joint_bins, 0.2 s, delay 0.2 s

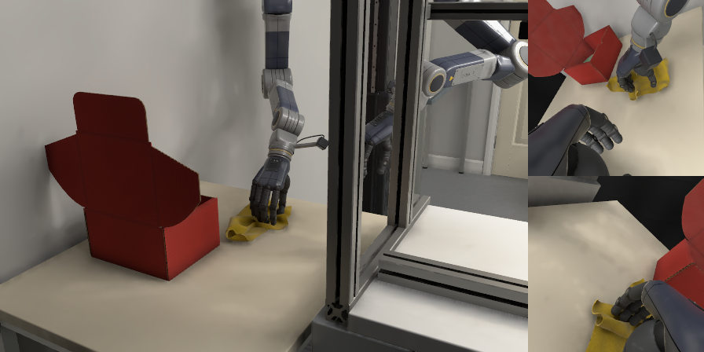R joints -38 -4 3 80 -26 -41 40, 421 -31 18, 8 1 -100, 99 15 8, 55, tips 14 11 124, 21 81 125, 4 81 126, -13 82 122, -28 84 109. L joints -76 -42 57 113 50 -54 -27, 345 173 142, 0 0 -100, -67 74 0, 39, tips 15 -20 124, 21 -74 125, 4 -74 125, -13 -75 122, -28 -76 109. Torso joints 742. Base. Camera 1452 559 549, -81 -49 -34, -51 86 -3

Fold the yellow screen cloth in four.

129 131 129 126 132 127 123 207 128 125 128 128 131 128 129 130 129 128 131 128 128 130 127 128 128 128 128 128 128 128 104 128 128 128 128 128 128 128 128 128 128 128 128 128 128 128 128 128 128 128
